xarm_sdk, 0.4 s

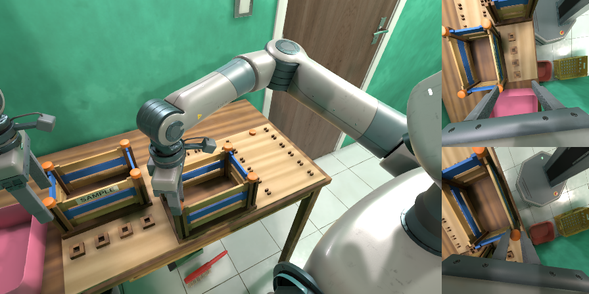R 429 191 172, 0 -1 -100, -82 58 0, 27. L 553 449 238, 0 0 -100, -100 9 0, 90. Camera 61 303 713, 62 -40 -68, -54 -84 1
right.set_servo_cartesian([428.9, 190.8, 172.1, -179.7, -0.2, -125.2])
right.set_gripper_position(182)
left.set_servo_cartesian([553.0, 449.3, 237.8, 179.8, -0.1, -95.2])
left.set_gripper_position(599)

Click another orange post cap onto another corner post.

right.set_servo_cartesian([428.9, 190.2, 153.5, -179.7, -0.2, -125.2])
right.set_gripper_position(117)
left.set_servo_cartesian([553.1, 449.4, 237.8, 179.8, -0.1, -95.2])
